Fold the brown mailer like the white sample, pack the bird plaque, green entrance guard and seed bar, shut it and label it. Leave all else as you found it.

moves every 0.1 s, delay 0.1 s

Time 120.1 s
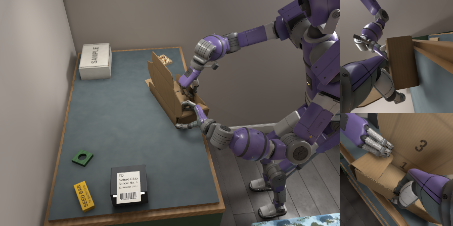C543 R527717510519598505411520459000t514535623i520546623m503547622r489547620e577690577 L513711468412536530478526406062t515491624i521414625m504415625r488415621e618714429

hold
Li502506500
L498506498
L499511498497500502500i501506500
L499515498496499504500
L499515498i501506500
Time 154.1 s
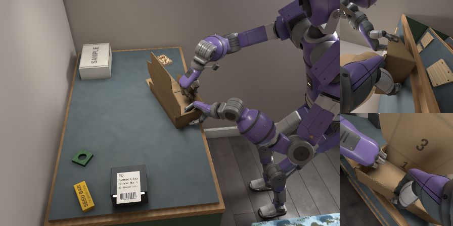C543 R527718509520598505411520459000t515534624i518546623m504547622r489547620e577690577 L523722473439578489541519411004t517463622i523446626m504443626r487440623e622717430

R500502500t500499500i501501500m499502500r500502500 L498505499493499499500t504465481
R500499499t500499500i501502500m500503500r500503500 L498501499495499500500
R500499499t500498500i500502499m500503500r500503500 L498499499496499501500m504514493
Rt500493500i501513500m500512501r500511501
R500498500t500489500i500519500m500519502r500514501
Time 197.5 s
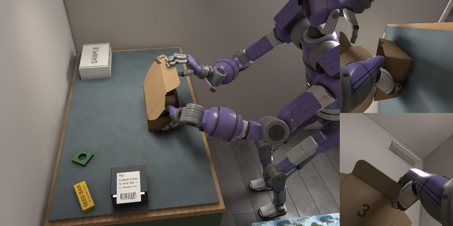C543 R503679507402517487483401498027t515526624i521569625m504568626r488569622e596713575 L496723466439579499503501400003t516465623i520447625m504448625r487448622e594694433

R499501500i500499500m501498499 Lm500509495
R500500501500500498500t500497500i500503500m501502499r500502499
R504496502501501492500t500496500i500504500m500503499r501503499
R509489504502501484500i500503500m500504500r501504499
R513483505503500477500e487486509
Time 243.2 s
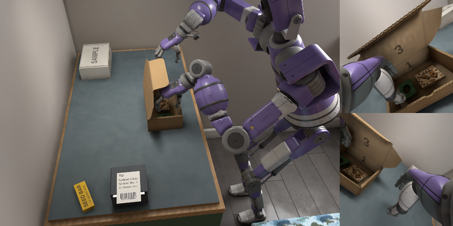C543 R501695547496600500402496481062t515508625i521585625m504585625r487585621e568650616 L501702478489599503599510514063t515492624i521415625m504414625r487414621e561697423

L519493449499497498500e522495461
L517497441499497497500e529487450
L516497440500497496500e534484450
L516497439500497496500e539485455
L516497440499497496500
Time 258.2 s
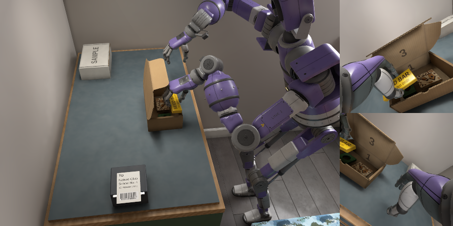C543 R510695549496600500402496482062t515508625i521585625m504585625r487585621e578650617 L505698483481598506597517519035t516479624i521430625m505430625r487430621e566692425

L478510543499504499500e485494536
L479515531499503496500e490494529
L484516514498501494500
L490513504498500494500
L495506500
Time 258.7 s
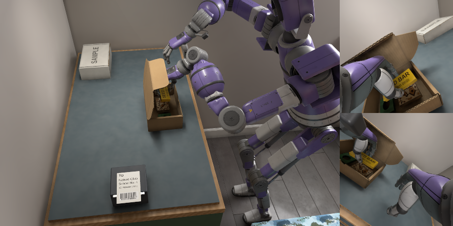C543 R510695549496600500402496482062t515508625i521585625m504585625r487585621e578650617 L495704503486599505598513514035t516479624i521430625m505430625r487430621e559689442

Lt500480495m500505499r501503499
L500500499
hold
hold
hold
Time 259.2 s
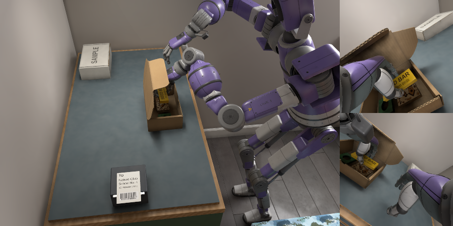C543 R510695549496600500402496482062t515508625i521585625m504585625r487585621e578650617 L494705503488599504598511514035t515479624i521430625m504430626r488430621e559688443

hold
L499500500
Lr500502500
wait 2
L500505500499500495500
L499512500497500491500
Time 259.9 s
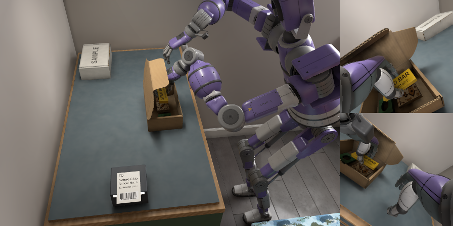C543 R510695549496600500402496482062t515508625i521585625m504585625r487585621e578650617 L493705503488599504598511514035t515479624i521430625m504430626r488430622e559688443

L498523500497500492500
L499530501498500495500
L500526500
L500514500
L500506500
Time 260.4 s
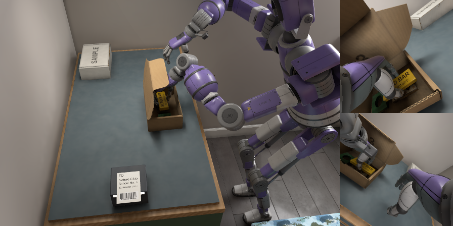C543 R510695549496600500402496482062t515508625i521585625m504585625r487585621e578650617 L493717503500600500599500513035t515479624i521430625m504429626r488430622e559690446

L500502500
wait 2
Lt501485497i500509498m500504499
Lt500495499i500503499m500501499r500501500
Lt500501500i500499500m500499500r500499500
Lt500501500i500499500m500499500r500498500
Lt500501500i500498500m500498500r500498500
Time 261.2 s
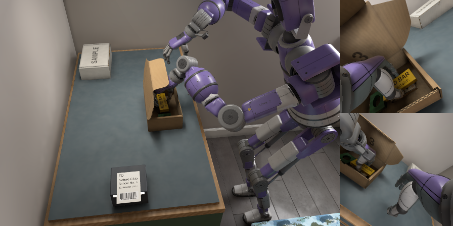C543 R510695549496600500402496482062t515508625i521585625m504585625r487585621e578650617 L493718503499600500599501513038t515481624i521428625m504428626r488429622e560691446

Lt500502500i500498500m500497500r500497500
Lt500504500i500496500m500496500r500496500
Lt500502500m500496500r500495500
Lr500497500
Lt500499500
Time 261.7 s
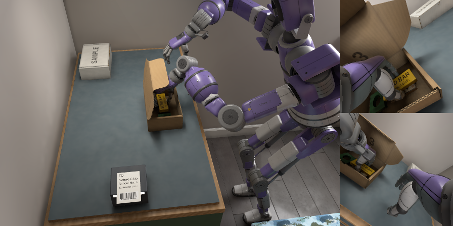C543 R510695549496600500402496482062t515508625i521585625m504585625r487585621e578650617 L493718503499600500599501513046t515484624i521424625m504423626r488423622e560691446

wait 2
R495496500494502500500t500505500i500494500m500494500r500494500 L501490500501501502500
R488492500486504500500t500511500i500489500m500489500r500489500 L502478500502501505500
R479486501475506501500t500511500i500488500m500488500r500488500 L508466499504500510500e499495488
R473482501467508502500t500510500i500495500m500495500r500495500 L515460497506499513500e502498482
R469479501462509502500t500503500i500496500m500495500r500496500 L520464487510499513500e509506473
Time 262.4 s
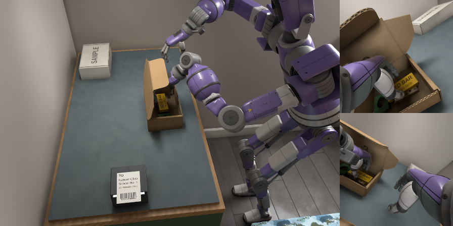C543 R505692548495598481401493488043t515517625i521575625m504575625r487575622e581651618 L494710503492600504599508513045t515483624i521424625m504423626r488423622e560690443

R468480500461509502500t500503500r500497500 L520477473513498509500e517514463
R468481500461510502500m500498500 L514490456517497505500e527518453
R469482498462510502500t500507498i500495499m500498499 L507497444519497503500e538518446
R472488491468509501500t500502500i500499500m501500500 L504500439520497502500e545515446
R476495485475507501500 L504501438521496501500e549511449
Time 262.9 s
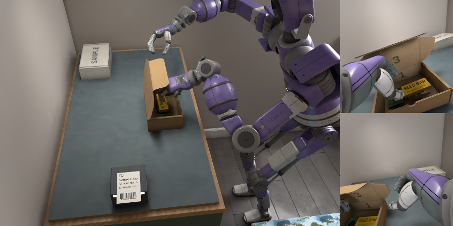C543 R488680545483561422401490513031t515524624i521570625m504570625r487571622e584654620 L502698486475592529596519521045t515483624i521423625m504423626r488423622e571697421

R483502482485504501500m500501500 L505502437521496501500
R491504484494501501500t500499500i500501500 L504500440521497502500
R496503490 L501493444521496503500
L496483451522495504500
L489471463522495506500
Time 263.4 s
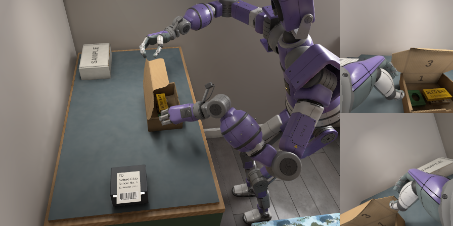C543 R480679537478540411403493521032t515523624i521570625m504571625r487571622e577658616 L503696455469574560593511534045t515483624i521423625m504423626r488423622e598700398

L484462474522495508500
L481465487520495507500
L480476499515496506500
L483489509509497504500
L489500513
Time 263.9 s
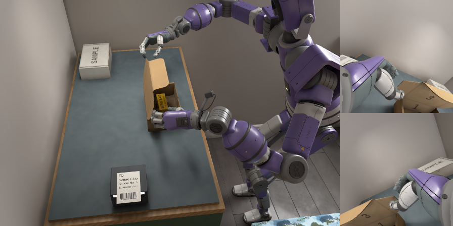C543 R480679537477540411403493521032t515523624i521570625m504571625r487571622e577658616 L495679444457543579589508545045t515483624i521423625m504423626r488423622e599701398

L494503509501500500500
hold
hold
hold
R499503495 L498502505t500497500i500503500m500503500r500503500
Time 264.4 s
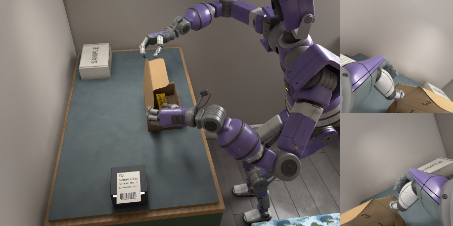C543 R480679537478540411403493521032t515523624i521570625m504571625r487571622e577658616 L491679447455540580589507546045t515483624i521423625m504423626r488423622e596702401

R497506488 L494505510t500495500i500505500m500506500r500505500
R495509480500501500500 L490509516t500495500i500505500r500505500
R494510476 L488511520t500498500i500501500m500501500
R495509480 L490509517t500494499i500504499m500502499
R496506486 L493506513t499500500i500501500m500501500r500501500
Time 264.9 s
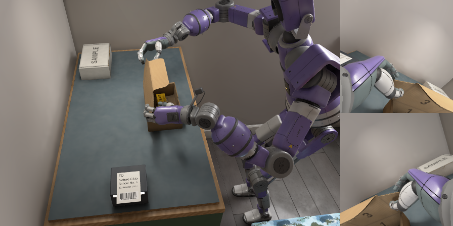C543 R478683528477540411403493522032t515523624i521570625m504571625r487571622e572663612 L487683455456540580589507546036t516479625i521428625m504428626r488428622e592705406

R498503492 L497503506t500496499i500503499m500502499
Lt500501500i500499500m499500500
hold
Li500499501m500500501
Rt500503500i500497500m500498500r500497500 Lt500499500i500501500m500502500r500503500
Rt500505500i500495500m500496500r500495500 Lt500496500i500504500m500505500r500505500
Rm500496500r500495500 Li500505500m500505500r500505500
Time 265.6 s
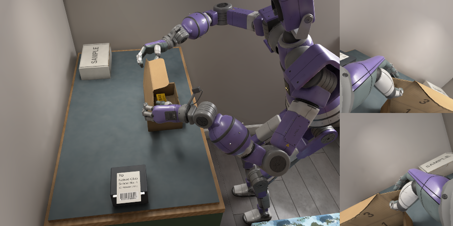C543 R477684526477540411403493522031t515524624i521570625m504570625r487570622e570666610 L486684457455540580589507546032t515477624i521430625m504430625r488430622e591706409

Rt500504500i500495500m500496500r500495500 Lt500496500m500505500r500505500
Rt500504500i500495500m500496500r500495500 Lt500497500i500504500m500505500r500505500
Rt500504500i500495500m500496500r500495500 Lt500497500i500505500m500505500r500505500
Rt500504500i500495500m500495500r500495500 Lt500497500i500505500m500505500r500506500
Rt500504500i500495500m500495500r500494500 Lt500497500i500505500m500505500r500506500
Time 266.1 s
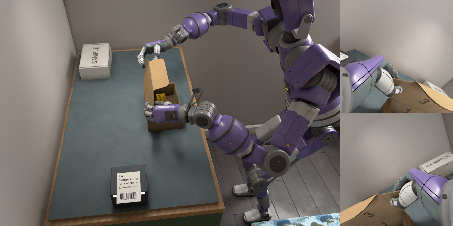C543 R477684526477540411403493522017t515531624i521561625m504564625r487562622e570666610 L486684457455540580589507546019t515471624i521437625m504438625r488438622e591706409

Rt500504500i500495500m500495500r500500499 Lt500496500i500505500m500505500r500506500
Rt499500500i500495500m500495500r500502500 Li500505500m500506500r500501499
Ri500494500m500495500 Lt500501500i500505500m500506500r500500499
Ri500495500m500495500 Li500506500m500505500
Rt500499500m500495500 Lt500498500i500502500m500501500
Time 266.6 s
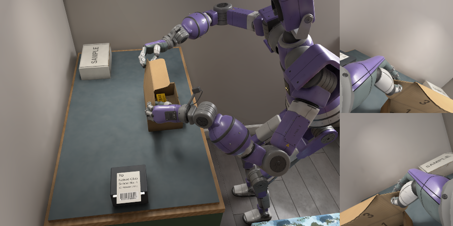C543 R477684526477540411403492522006t515533624i521554626m504556625r487561622e570666610 L486684457455540580589507546007t516468624i521445626m504447626r487442622e591706409

Rt501504499i500498499m500500499r500498499 Lt500493499i500502499m501501499
Rt501509498i500496498m500500499 Lt500489498i500503498m501502498r500501500
Rt501506499i500499499 Lt500491498
Ri500498499m500498499 Li500502499m500505498r500503499
Rt500504499i499497499m500497499 Lt500493498
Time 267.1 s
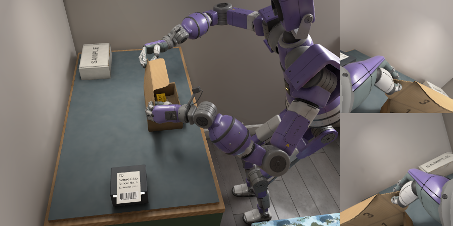C543 R477684526477540411403492522002t515536624i521550625m504555625r487560621e570666610 L486684457455540580589507546001t515465624i521450624m504447626r487442622e591706409

Rt500505499
Ri500496499 Li500501500
Ri500496499
Rm501497499
R501500500t500506498 L500501500
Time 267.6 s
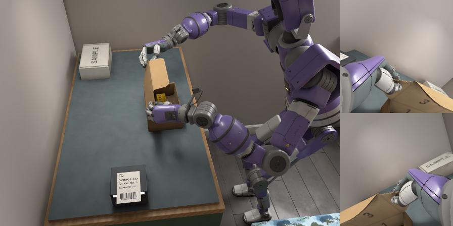C543 R477684526477540411403492522001t515536624i521550625m504554625r487560621e570666610 L486684457455540580589507546001t515465624i521450624m504448626r487443622e591706409

R504502499500503499500 L502501501500497500500
R507502498499507499500 L505502503501493500500
R510503497499512500500t500507498i499495498m500497498 L509503505501487500500
R513503495499517500500m500496498e507526497 L511503508501483500500
R514503493498519500500e502524493 L511503510502481500500
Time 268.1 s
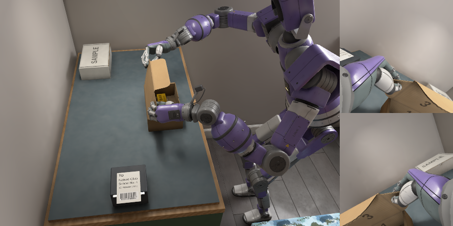C543 R479684526468540414406493532000t515537624i521549625m505554625r487560621e572672610 L488684458447539575583507555001t515465624i521451624m504448626r487443622e593710413

R513503490498520500500t501507498 L509503512502480500500e502521538
R513503488498520500500 L508503515502479500500e499518542
R512502486498520500500 L507502515502480500500t503494498r501503499e498515543
R511503484497520500500 L507503516502480501500i499503499e496509535
R511504483497519501500 L507503517502481502500e494503524
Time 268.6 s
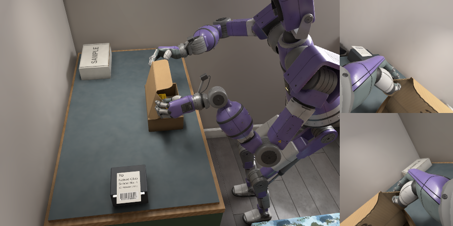C543 R484685524438538431424494565000t513538623i520551626m504555625r487560621e570684603 L492686462423538552558506581000t514463623i521449625m504447626r487444621e594720432

R513507484498517503500t503504499 L508506517502483503500e496502517
R515511486498514505500 L511509516502486505500e501503512
R518517489497508507500m500496498 L514515514501491507500e511506501
R519522492497504508500 L516521511500496509500e522509494
R518527495498501509500 L516526508499499510500t499496500m500505498r500499500
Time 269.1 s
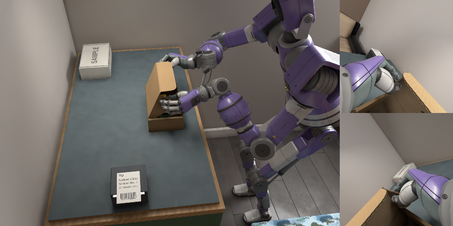C543 R491688520418528450447493584000t515540623i521554627m504555625r487559621e567697590 L498689466408529527530507595002t517462623i521444626m504447626r488445621e595723439

R516527496499499509500t499502499e522520501 L515526507499501509500e533512497
R513523496499498507500e520519500 L511523506499502507500e527509499
R509518497499499504500m500496499e515514499 L507516504499502505500t497496498i500510496m501503498
R504511497500499502500e508507498 L502509502
Ri500489496 L500505502
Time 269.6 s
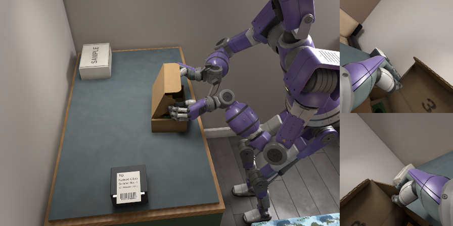C543 R498698520414514451450487585000t516539623i521554627m504555625r487559621e576706590 L504698468405515526528513595002t518464624i521444626m504449626r488444621e609727437

hold
hold
Ri498490496
Rt499501500i499494498m500499499 Lt498497499i499505498m500501500
Rt500501500i500499500m500499500 Lt500499500i500501500m500500501
Rt500499500i500501500m500501500r500501500 Lt500501500i500499500m500499500r500499500
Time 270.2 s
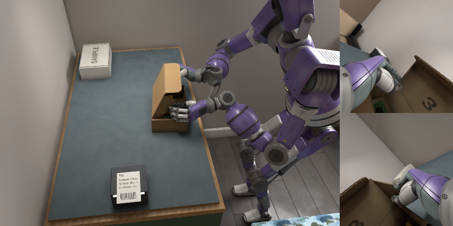C543 R498699520414513451449487585000t516539623i522554627m504554626r487559621e577706590 L505699469405514526528513595003t517465624i522445626m504449625r488444621e609727437

Rt500498500i500501500m500501500r500502500 Lt501502500i500498500m500498500r500498500
Rt500497500i500504500m500502499r500503500 L499501500t500503500i500498500m500497500r500497500
Rt500497500i500503500m500503500r500503500 Lt500503500i500498500m500497500r500497500
Rt500491500i500512498m500509500r500508500 Lt499508500i500491499m500488500r500492500
Rt500487501i500518496m500512500r500512500 Lt499511500i500487498m500486500r500489501
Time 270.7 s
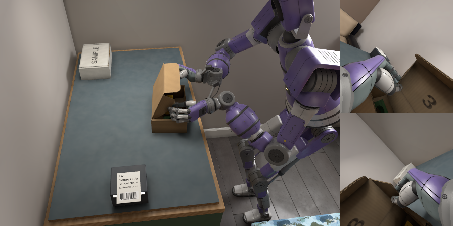C543 R498699519414514451449487585006t516536623i522557627m504558625r487562621e577706590 L504700469405515527529513595009t517467624i522441626m504446625r488441621e609727436

Rt499490501i500517496m500510500r500508500 Lt499507500i499488498m500488500
Ri499510497m500506499r500502500 Lt499502500i499492499
Rt500499500i499499501r500498500 Lm500497500
Ri499494502m500500499 Li500503501
Rm500498500 Li500505501
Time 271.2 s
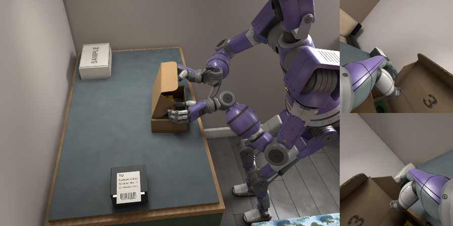C543 R498699519414514450449487585035t515524624i521575624m504572625r487571621e577706590 L504700469405515527529513595033t516476624i521425624m504430625r488430622e609727436

Li500505501
Ri500498500m500497500 Li500505500
R500499500500499499500i500498499m500497499 L499499500m500501500
R500495502501498497500m500497499 L498495498500502498500i500504499
R501489504502495495500i500498499 L496490496500504495500
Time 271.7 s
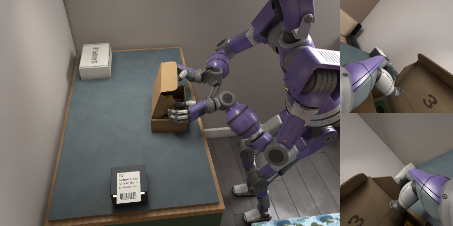C543 R498699519415515450448487585031t515524624i521570626m504571625r487570621e577706590 L504699469405515527529513595031t516476624i521430626m504430625r488430622e609727436

R501484505503493494500m500498500 L494485494500505493500
R501480506503491493500i500499500m500498500 L493482493500506492500i500502500
R502479507504491491500 L493480493500507491500
R502479506504491491500i500500501 L493481493500507491500i500501500e478487485
R501482506503492493500 L493483494500507492500
